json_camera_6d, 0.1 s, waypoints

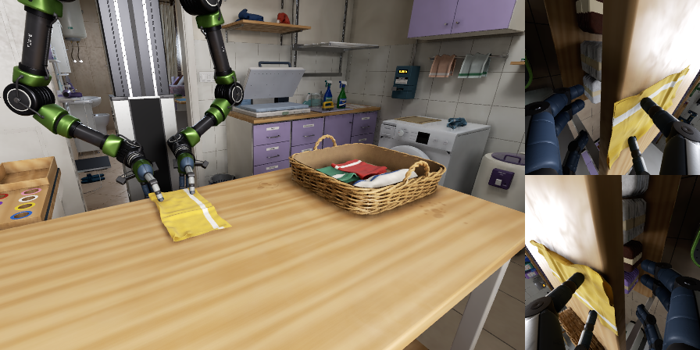R -338 87 881, 49 86 -15, -40 37 84, 79, tips 0 -49 146, 12 48 146, -12 47 146. L -251 67 930, 20 93 -31, 40 -37 -84, 79, tips 0 49 146, 12 -47 146, -12 -47 146. Base. Camera 1263, 0 -93 -36
{"right": {"position": [-0.338, 0.087, 0.881], "rotation": [-0.774, 0.353, -0.525, -0.400, 0.371, 0.838], "gripper": 0.079, "thumb": [0.000, -0.049, 0.146], "index": [0.012, 0.048, 0.146], "middle": [-0.012, 0.047, 0.146]}, "left": {"position": [-0.251, 0.067, 0.930], "rotation": [0.894, -0.046, 0.445, 0.398, -0.371, -0.839], "gripper": 0.079, "thumb": [0.000, 0.049, 0.146], "index": [0.012, -0.047, 0.146], "middle": [-0.012, -0.047, 0.146]}, "base": [0.000, 0.000, 0.000]}

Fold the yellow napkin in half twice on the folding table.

{"right": {"position": [-0.339, 0.090, 0.883], "rotation": [-0.769, 0.353, -0.533, -0.376, 0.425, 0.823], "gripper": 0.065, "thumb": [0.000, -0.044, 0.146], "index": [0.012, 0.047, 0.146], "middle": [-0.012, 0.047, 0.146]}, "left": {"position": [-0.252, 0.069, 0.933], "rotation": [0.897, -0.047, 0.439, 0.380, -0.422, -0.823], "gripper": 0.076, "thumb": [0.000, 0.046, 0.146], "index": [0.012, -0.047, 0.146], "middle": [-0.012, -0.047, 0.146]}, "base": [0.001, 0.000, 0.000]}
